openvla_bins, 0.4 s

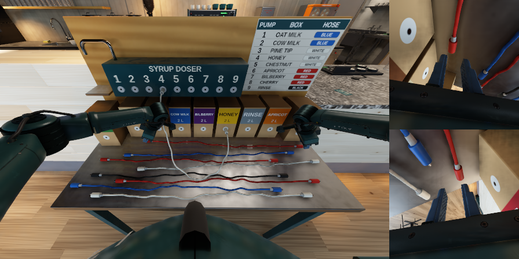R 512 64 604, 53 56 64, 8 -78 62, 26. L -235 38 635, -48 49 73, -9 80 -60, 26. Base. Head 0 41. Camera 1303, 0 -75 -66

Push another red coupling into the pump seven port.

130 128 133 128 129 129 61 127 129 130 128 126 124 59 128 128 128 128 128
